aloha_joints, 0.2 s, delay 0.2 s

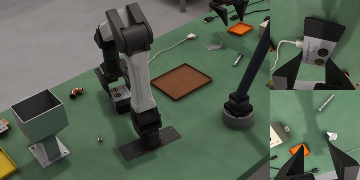R joints 0 30 70 85 89 1, 399 -296 114, -8 3 -100, 1 100 2, 75. L joints 3 3 122 45 89 -2, 326 286 30, 17 -3 -99, 8 100 -2, 71. Camera -705 630 828, 75 -30 -59, -44 -89 -11
[0.044, 0.048, 2.129, 0.793, 1.547, -0.034, 0.95, -0.001, 0.519, 1.215, 1.489, 1.546, 0.010, 1.00]

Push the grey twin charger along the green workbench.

[0.050, 0.049, 2.128, 0.796, 1.543, -0.050, 1.00, -0.001, 0.519, 1.215, 1.489, 1.546, 0.010, 1.00]
